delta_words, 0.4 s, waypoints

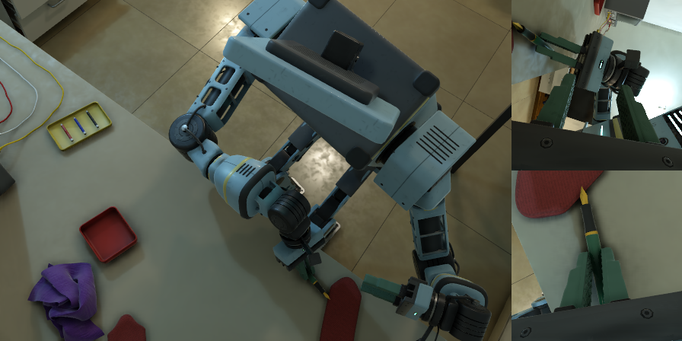R 215 1127 296, 32 86 -39, -78 0 -63, 12. L 325 1010 241, -91 18 39, -17 -98 5, 46. Base. Camera 1142, 7 89 44, 100 -8 0

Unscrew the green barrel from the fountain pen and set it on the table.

R right 1 up 46 near 1 tipnear 3 ccw 8 tipright 1 close 12 L right 0 tipnear 22 cw 4 tipleft 10 B500500500
